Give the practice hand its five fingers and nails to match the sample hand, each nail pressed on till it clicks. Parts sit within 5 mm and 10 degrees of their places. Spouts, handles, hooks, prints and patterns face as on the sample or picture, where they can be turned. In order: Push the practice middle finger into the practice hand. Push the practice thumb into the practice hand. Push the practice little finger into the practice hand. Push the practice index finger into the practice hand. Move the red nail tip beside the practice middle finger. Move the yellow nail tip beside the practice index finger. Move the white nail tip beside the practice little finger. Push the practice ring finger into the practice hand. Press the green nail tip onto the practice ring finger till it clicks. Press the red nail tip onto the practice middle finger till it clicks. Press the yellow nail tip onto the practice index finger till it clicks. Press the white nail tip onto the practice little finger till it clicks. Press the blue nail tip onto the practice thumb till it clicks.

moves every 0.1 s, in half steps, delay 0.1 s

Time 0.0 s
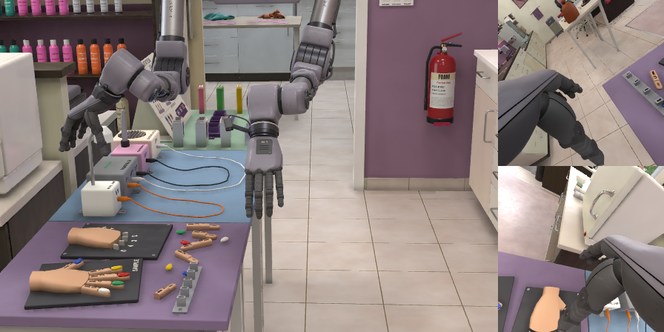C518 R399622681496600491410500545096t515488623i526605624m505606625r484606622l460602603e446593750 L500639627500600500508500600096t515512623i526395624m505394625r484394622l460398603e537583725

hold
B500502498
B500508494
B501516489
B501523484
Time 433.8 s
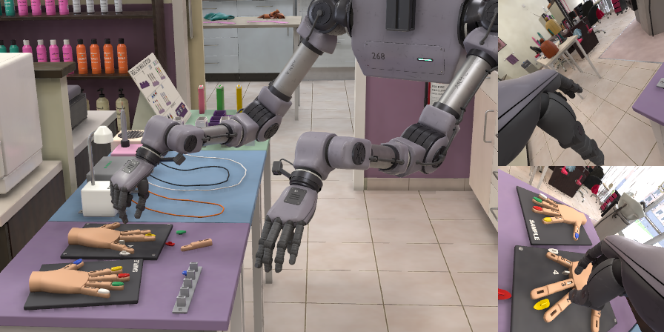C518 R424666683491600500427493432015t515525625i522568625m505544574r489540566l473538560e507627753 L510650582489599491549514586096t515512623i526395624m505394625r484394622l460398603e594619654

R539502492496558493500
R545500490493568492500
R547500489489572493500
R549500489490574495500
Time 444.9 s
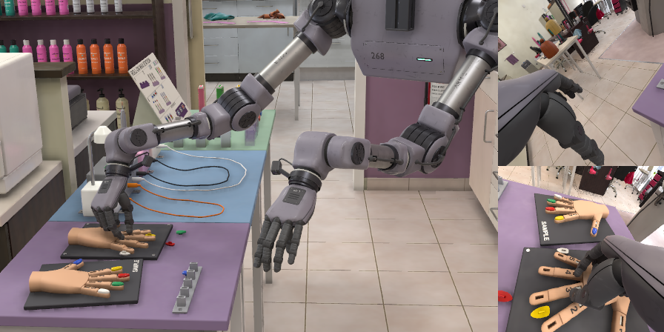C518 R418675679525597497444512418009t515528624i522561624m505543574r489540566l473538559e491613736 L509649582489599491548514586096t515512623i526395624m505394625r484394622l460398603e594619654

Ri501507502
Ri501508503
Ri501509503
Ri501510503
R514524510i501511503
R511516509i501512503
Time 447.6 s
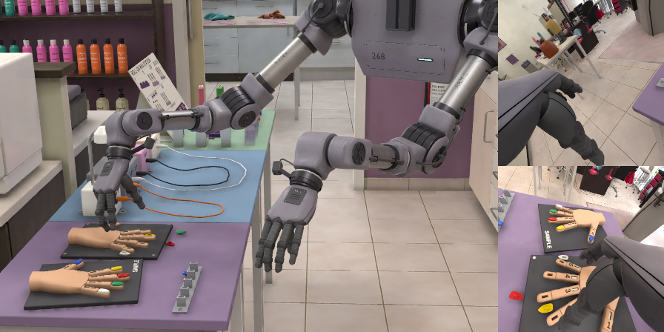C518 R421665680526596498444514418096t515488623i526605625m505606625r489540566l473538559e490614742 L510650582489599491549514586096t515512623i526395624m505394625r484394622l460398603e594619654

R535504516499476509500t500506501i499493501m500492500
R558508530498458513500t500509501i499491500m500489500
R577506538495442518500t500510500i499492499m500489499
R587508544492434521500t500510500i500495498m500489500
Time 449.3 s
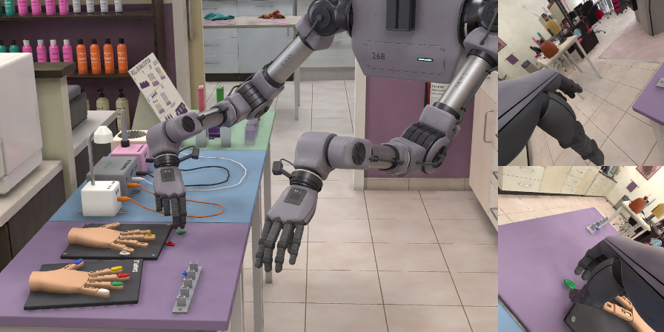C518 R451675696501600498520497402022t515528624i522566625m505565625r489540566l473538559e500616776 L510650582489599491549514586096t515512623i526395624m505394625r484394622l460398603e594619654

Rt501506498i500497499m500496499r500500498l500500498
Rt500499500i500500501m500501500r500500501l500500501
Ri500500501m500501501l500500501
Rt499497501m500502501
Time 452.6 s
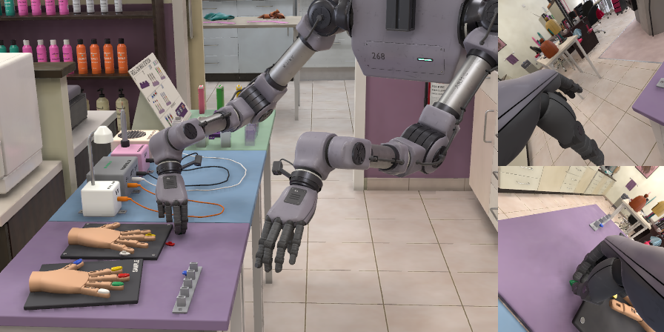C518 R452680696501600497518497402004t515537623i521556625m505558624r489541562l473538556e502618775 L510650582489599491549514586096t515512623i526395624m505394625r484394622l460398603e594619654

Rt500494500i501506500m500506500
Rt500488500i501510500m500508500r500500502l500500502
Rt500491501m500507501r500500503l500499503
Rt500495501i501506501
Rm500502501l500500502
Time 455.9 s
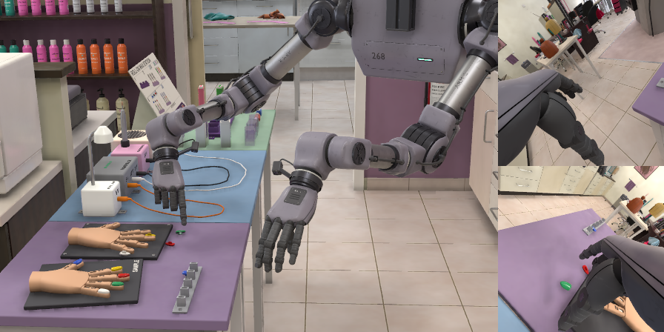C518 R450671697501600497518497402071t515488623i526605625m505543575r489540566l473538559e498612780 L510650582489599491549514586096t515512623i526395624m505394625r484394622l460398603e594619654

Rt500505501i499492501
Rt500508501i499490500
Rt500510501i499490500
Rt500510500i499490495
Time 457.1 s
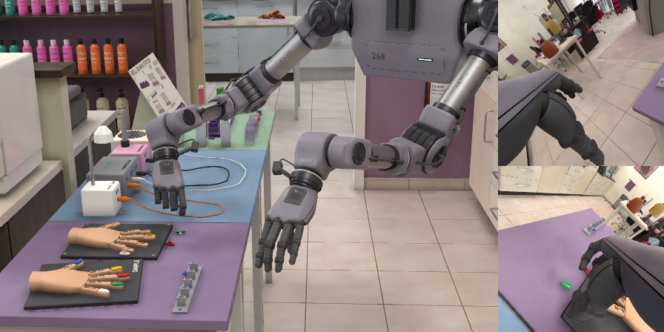C518 R450671697501600497518497402017t515523609i523567610m505543574r489540566l473538559e498612780 L510650582489599491549514586096t515512623i526395624m505394625r484394622l460398603e594619654

hold
Rt500501500i500498500
Rt500502500
Rt500503500
Rt500500499i500499499
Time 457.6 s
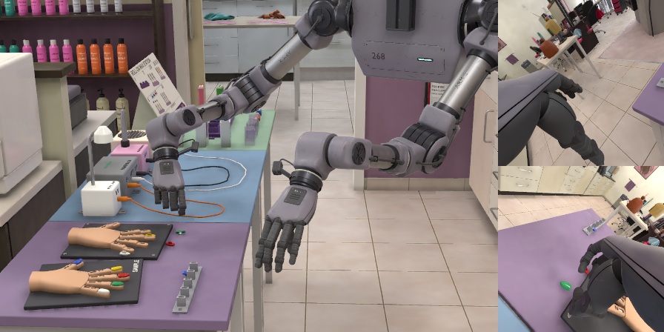C518 R450671697501600497518497402013t515525609i522564610m505543574r489540566l473538559e498612780 L510650582489599491549514586096t515512623i526395624m505394625r484394622l460398603e594619654

Rt501502499i500497499m500500498r500501498l500500499
Rt500502500i500501500m500501500r500501500l500500501
Rt500502500i500499500m500500499r500500499l500500499
Ri500502501m500500501r500500501l500500501
hold
R502502499r500500501
R501510491491506497500
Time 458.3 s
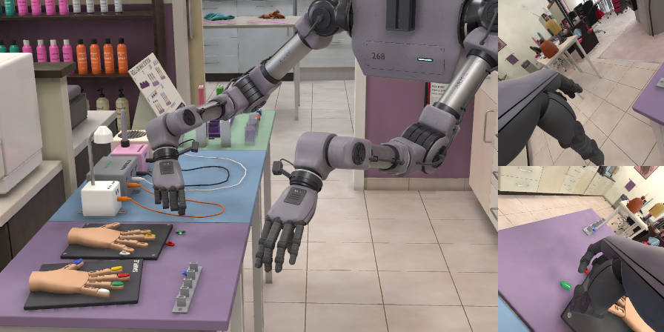C518 R450671697501600497518497402010t516528608i522565610m505543574r489540566l473538560e498612780 L510650582489599491549514586096t515512623i526395624m505394625r484394622l460398603e594619654

R502522480481512493500
R504530473476516491500
R506532473475516489500
R504528480481512493500
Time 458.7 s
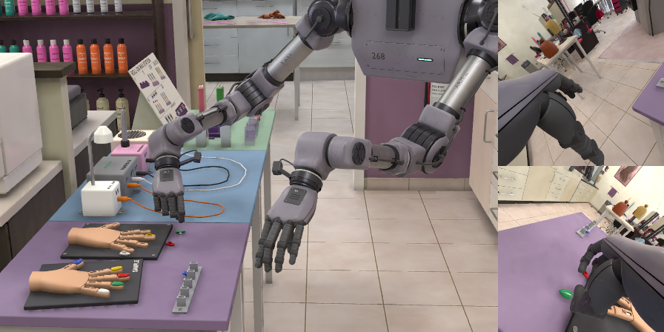C518 R452677691506598481507481402011t516528608i522565610m505543574r489540566l473538560e501616778 L510650582489599491549514586096t515512623i526395624m505394625r484394622l460398603e594619654

R502524487489508497500
R502520493
R501516496497502499500
R501508496
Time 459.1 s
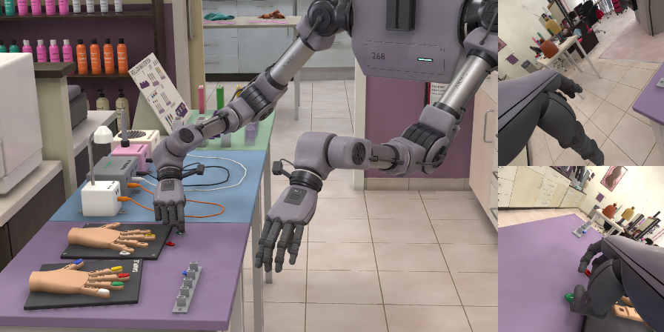C518 R452681689507597475503475403010t516529608i522565610m505543574r489540566l473538560e503618776 L510650582489599491549514586096t515512623i526395624m505394625r484394622l460398603e594619654

R500502494
R502502493t499499501
R502502493
hold
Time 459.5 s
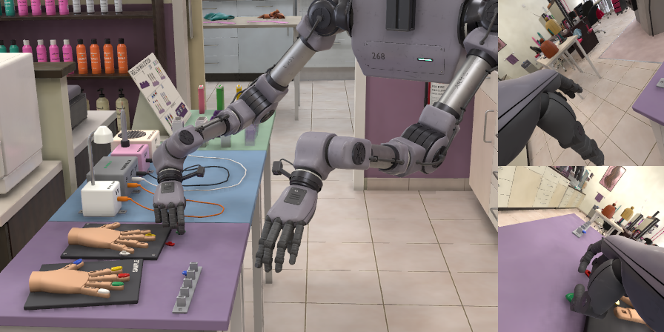C518 R452681687507597475503475403010t516529608i522565610m505543574r489540566l473538560e503619775 L510650582489599491549514586096t515512623i526395624m505394625r484394622l460398603e594619654

R501502497t499498502
hold
hold
R501498502
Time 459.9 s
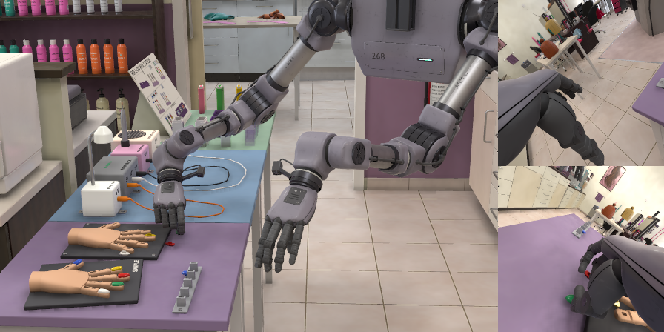C518 R452681687507597475503475403010t515528609i522565610m505543574r489540566l473538560e504619775 L510650582489599491549514586096t515512623i526395624m505394625r484394622l460398603e594619654

R501494502
R499492504505500503500t500499500
R497492509509500503500t500500499
R492492515518500505500t501501499
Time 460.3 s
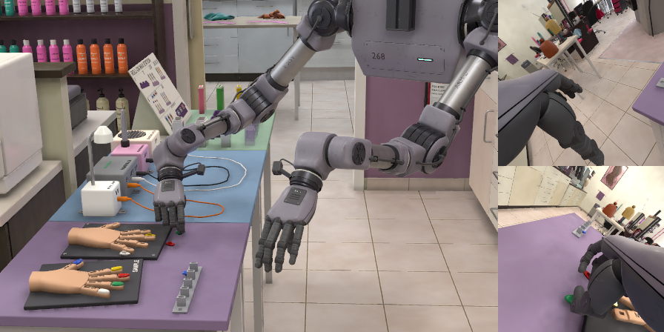C518 R452680688506598479503479402012t515527609i522565610m505543574r489540566l473538560e503619776 L510650582489599491549514586096t515512623i526395624m505394625r484394622l460398603e594619654

R488490523528500508500
R490490520528500508500
R491494518521500508500
R495496510512500505500
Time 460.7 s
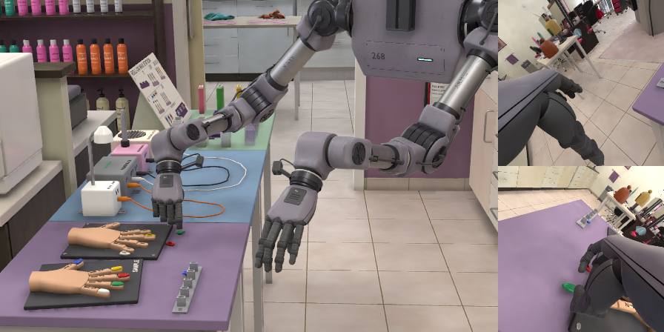C518 R449678693500600497504497400011t516528608i522565610m505543574r489540566l473538560e503619775 L510650582489599491549514586096t515512623i526395624m505394625r484394622l460398603e594619654

hold
hold
hold
hold
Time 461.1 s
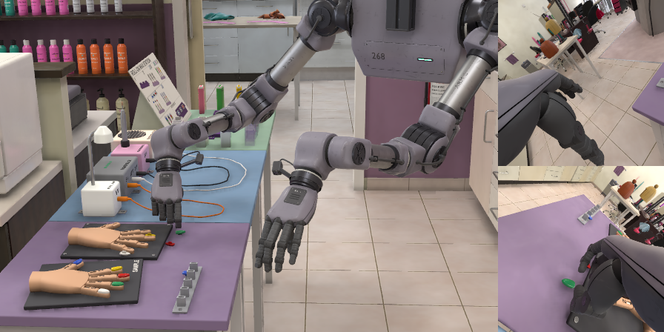C518 R449678694500600499504499400011t516528608i522565610m505543574r489540566l473538560e503619775 L510650582489599491549514586096t515512623i526395624m505394625r484394622l460398603e594619654

Rm500499500
Rm500499501
hold
hold
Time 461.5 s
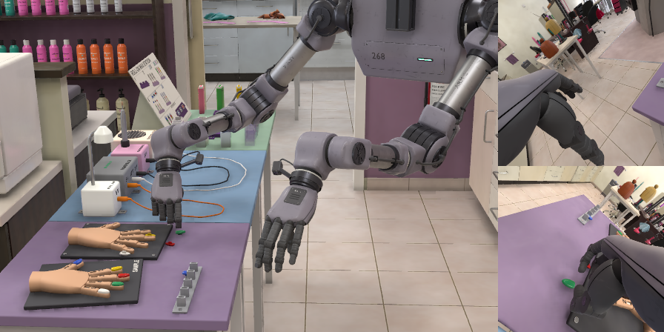C518 R449678694500600499504499400010t516528608i522565610m505542575r489540566l473538560e503619775 L510650582489599491549514586096t515512623i526395624m505394625r484394622l460398603e594619654

Rm500499501
hold
hold
Rm500500501
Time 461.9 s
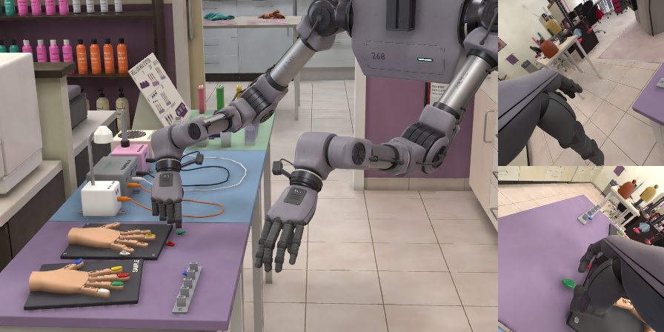C518 R449678694500600499504499400009t516528608i522565610m505541577r489540566l473538560e503619775 L510650582489599491549514586096t515512623i526395624m505394625r484394622l460398603e594619654

hold
Rm500500501
hold
Rm500499501
Rm500498505
hold
Rm500498505
Rm500498505
Rm500498505
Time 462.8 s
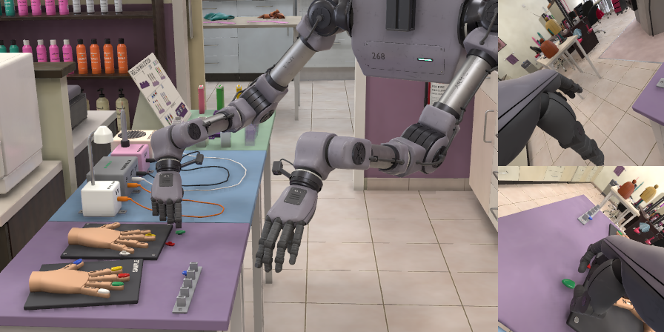C518 R449678694500600499504499400008t516528608i522565610m505539583r489540566l473538560e503619775 L510650582489599491549514586096t515512623i526395624m505394625r484394622l460398603e594619654

Rm500499505
Rm500499505
Rm500499505
Rm500499505
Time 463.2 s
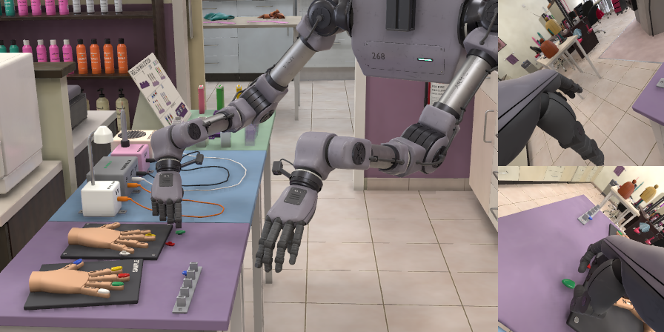C518 R449678694500600499504499400007t516528608i522565610m505537590r489540566l473538560e503619775 L510650582489599491549514586096t515512623i526395624m505394625r484394622l460398603e594619654

Rm500500505
Rm500500506
Rm500500506
Rm500500505
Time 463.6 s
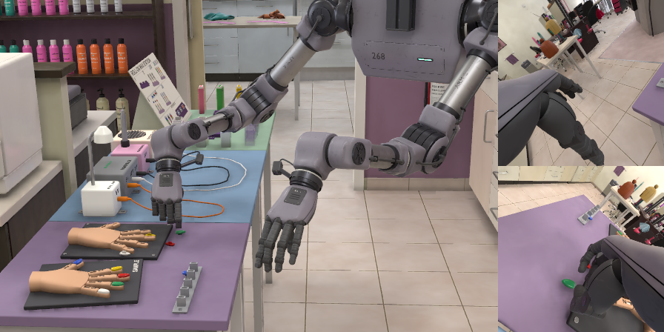C518 R449678694500600499504499400007t516528608i522565610m505537598r489540566l473538560e503619775 L510650582489599491549514586096t515512623i526395624m505394625r484394622l460398603e594619654

Rm500501506
Rm500501505
hold
Rt499500500
hold
Rt506499500
hold
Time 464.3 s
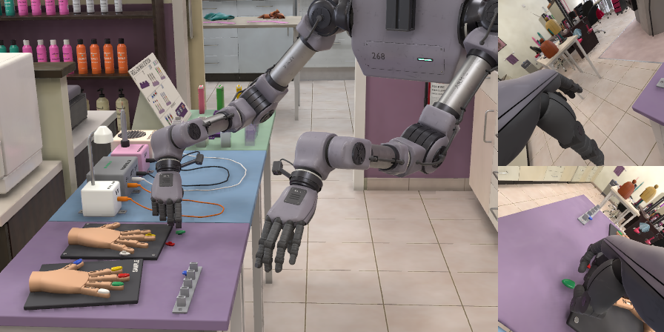C518 R449678694500600499504499400007t516528609i522565610m505537605r489540566l473538560e503619775 L510650582489599491549514586096t515512623i526395624m505394625r484394622l460398603e594619654

hold
hold
hold
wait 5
Rt494501499i500499499m500503475
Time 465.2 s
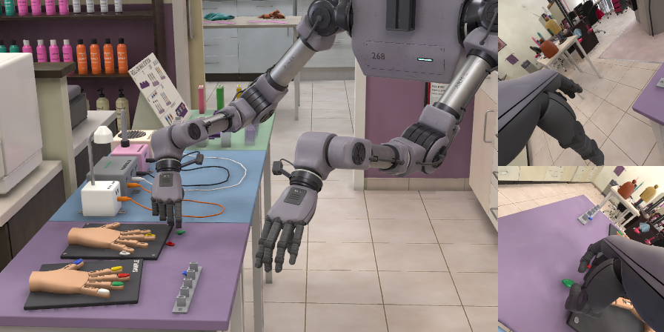C518 R449678694500600499504499400008t522527608i522565610m505537605r489540566l473538560e503619775 L510650582489599491549514586096t515512623i526395624m505394625r484394622l460398603e594619654

Rt494504499i500496498m500506468r500500499l500500499
Rt495501500i500499500m500507476r500499500
Rt499503499i500497499m500504492r500500499l500500499
Rt499500501i500501501m500501499r500500501l500500501
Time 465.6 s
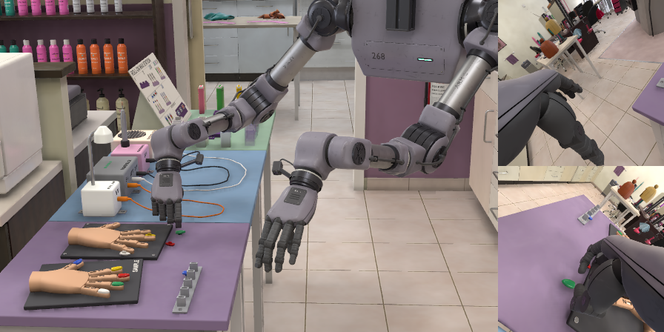C518 R449678694500600499504499400007t516530608i522562609m505543574r489540566l473538559e503619775 L510650582489599491549514586096t515512623i526395624m505394625r484394622l460398603e594619654

Rl500500501
hold
R507506502t500499500
R516518505499498498500
R518526505r500500499
R511524503
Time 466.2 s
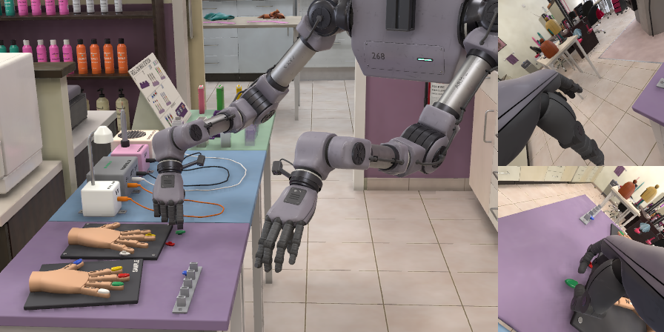C518 R452681695501600499505499400009t516529608i522563610m505543574r489540567l473538560e505620775 L510650582489599491549514586096t515512623i526395624m505394625r484394622l460398603e594619654

R504518501
hold
hold
hold
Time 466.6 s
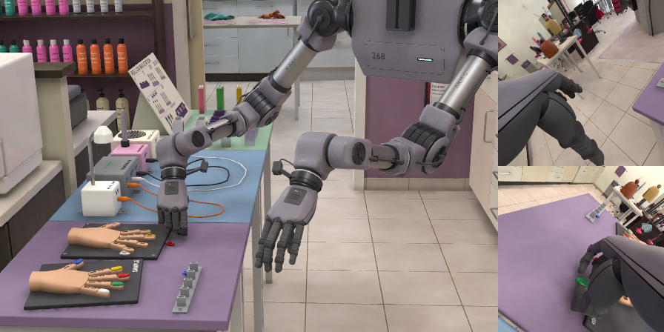C518 R453684695501600498505498400009t516529608i522563610m505543574r489540566l473538560e506621775 L510650582489599491549514586096t515512623i526395624m505394625r484394622l460398603e594619654

hold
R498500501
R498500501500502500500
hold
hold
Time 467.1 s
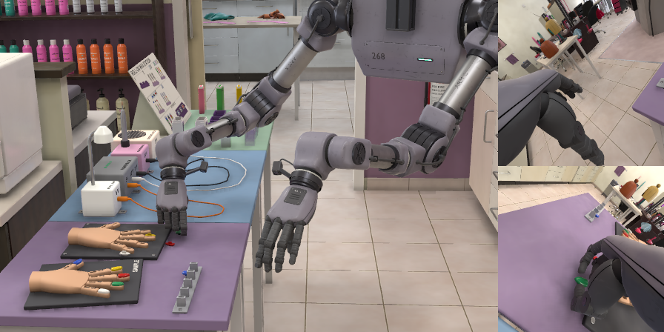C518 R452684695501600498504498400009t516529608i522563610m505543574r489540566l473538560e506621775 L510650582489599491549514586096t515512623i526395624m505394625r484394622l460398603e594619654

Rt500502500i500498500
Rt500505500i500495500
hold
Rt500504500i500495500
Ri500496500
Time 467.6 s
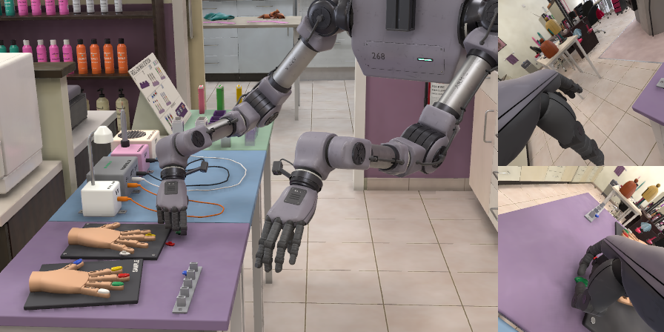C518 R452684695501600498504498400001t516534608i522558610m505543574r489540566l473538560e506621775 L510650582489599491549514586096t515512623i526395624m505394625r484394622l460398603e594619654

Rt500502500
Rt500499499i500499499
Rt501502498i500497498m500500498r500500498l500500498
Ri500496498m500500497r500500497
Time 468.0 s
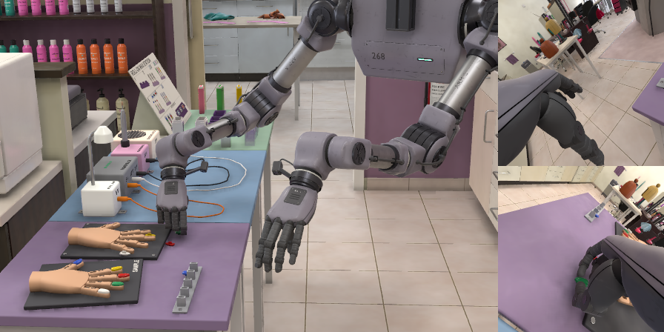C518 R452684695501600498504498400001t515534608i522556609m505544574r489540565l473538559e506621775 L510650582489599491549514586096t515512623i526395624m505394625r484394622l460398603e594619654

Rt501504498i500496498m500500497r500500497l500500497
Rm500500497r500500497
Ri500496498m500500497r500500497l500500498
Rm500500497r500500497l500500498
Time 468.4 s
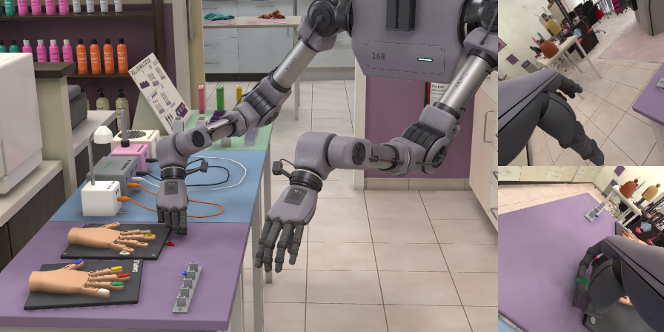C518 R452684695501600498504498400001t515534608i522556610m505544569r489540561l473538556e506621775 L510650582489599491549514586096t515512623i526395624m505394625r484394622l460398603e594619654

Rt501506498i500494497m500500497r500501498l500500498
R500496500t502511495i499490494m500500497l500501498
R500494500t503516493i499486491r500501498l500501498
Rt503515493m500501498r500501498l500501498
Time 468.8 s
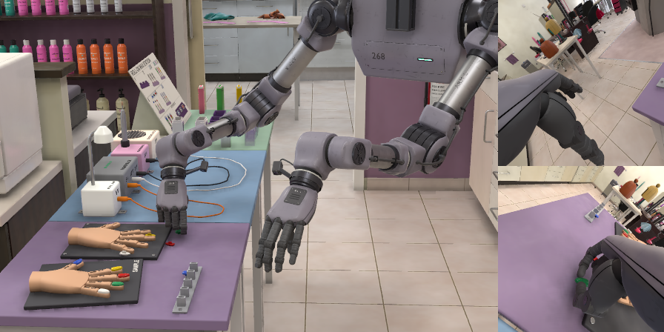C518 R452683695500600498504498400000t514535608i522556610m505544566r488541559l473539554e506621775 L510650582489599491549514586096t515512623i526395624m505394625r484394622l460398603e594619654

Rm500501498r500501498l500501498
Rt504513494i499486492m500501498r500501498l500501498
Rt504512494i499487492
Rt512511495m500496503r500501499l500501499
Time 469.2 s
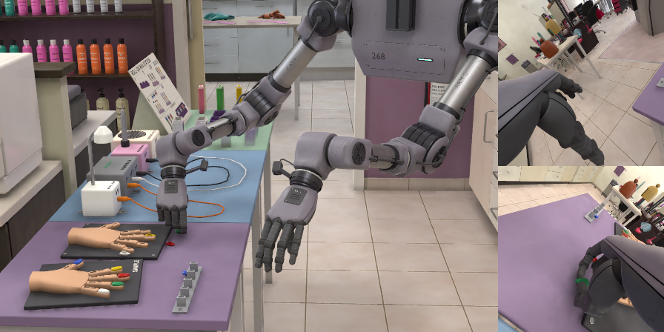C518 R452683695501600498504498400000t513535608i522556610m505545564r488542556l472540551e506621775 L510650582489599491549514586096t515512623i526395624m505394625r484394622l460398603e594619654

Rt514511495i499488492m500500508
Rt514511494m500500508
Rt511512493m500500508
Rt500506497m500498505
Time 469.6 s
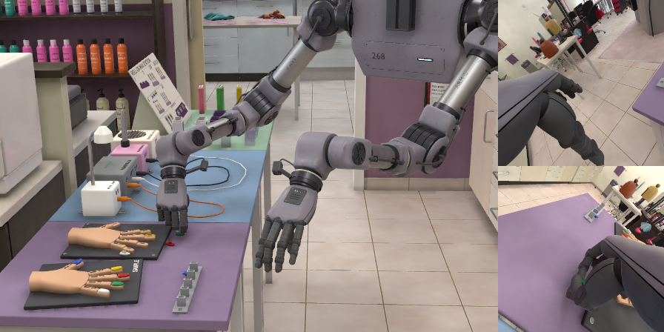C518 R452683695501600498504498400000t529540605i521549606m505543573r488543556l472540551e506621775 L510650582489599491549514586096t515512623i526395624m505394625r484394622l460398603e594619654

Rt495506497m500497505
Rt493505498m500497504
Rm500498505
Rm500498505
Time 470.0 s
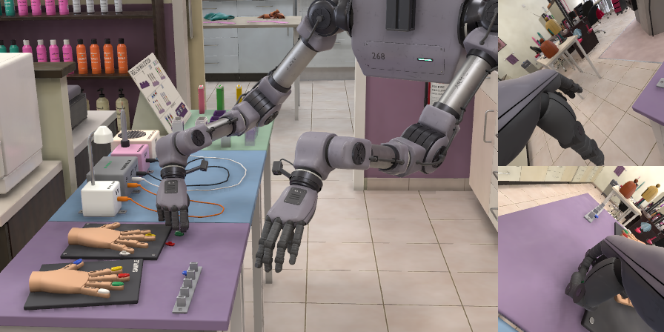C518 R452683695501600498504498400000t529542605i521548606m505540579r488543556l472540551e506621775 L510650582489599491549514586096t515512623i526395624m505394625r484394622l460398603e594619654

Rm500498505
Rm500498505
Rm500499505
Rm500499505
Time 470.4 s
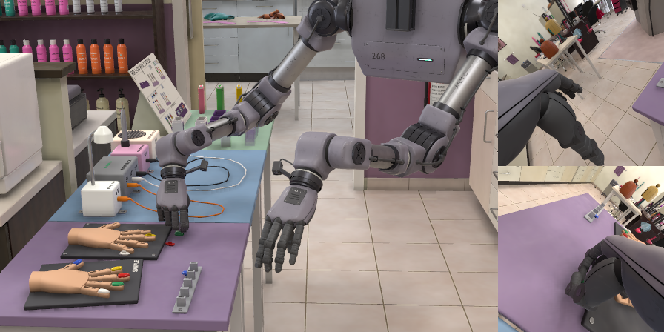C518 R452683695501600498504498400000t529542605i521548606m505537586r488543556l472540551e506621775 L510650582489599491549514586096t515512623i526395624m505394625r484394622l460398603e594619654

R500498500m500499505
R497488499m500499505
R494478500m500499505
R485474500m500500505
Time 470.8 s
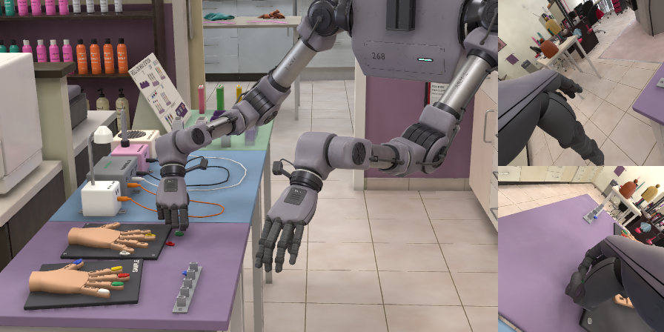C518 R452680695500600498504498400000t529542605i521548606m505536593r488543556l472540551e505620776 L510650582489599491549514586096t515512623i526395624m505394625r484394622l460398603e594619654

R482478502m500500506
R487486500m500500506
Rm500500505
Rm500501504
